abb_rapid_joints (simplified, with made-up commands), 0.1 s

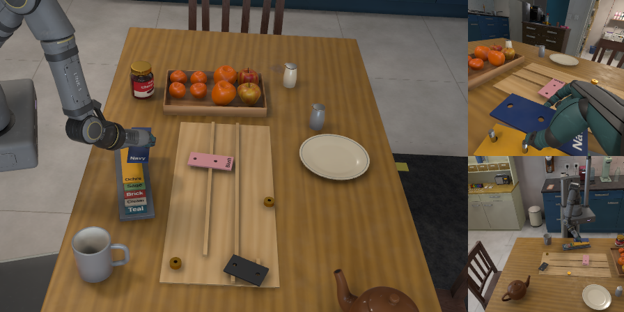R joints 19 34 -14 133 -69 -51 71, 423 -55 97, 12 58 -80, 98 -20 1, 31, tips 13 8 105, 12 67 105, 5 37 53. Torso joints 562. Base. Camera 308 -1205 1027, 23 73 -64, 96 -26 5
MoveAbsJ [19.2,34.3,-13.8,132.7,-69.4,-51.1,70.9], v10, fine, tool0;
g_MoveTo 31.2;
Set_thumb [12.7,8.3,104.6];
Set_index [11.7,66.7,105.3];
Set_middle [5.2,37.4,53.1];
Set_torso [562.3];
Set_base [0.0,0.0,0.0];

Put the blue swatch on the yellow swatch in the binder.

MoveAbsJ [19.4,36.1,-14.0,133.1,-75.1,-53.9,68.3], v150, fine, tool0;
g_MoveTo 16.1;
Set_thumb [13.7,31.3,100.8];
Set_index [14.7,43.8,100.3];
Set_middle [5.2,37.5,53.1];
Set_base [-0.1,0.1,0.0];
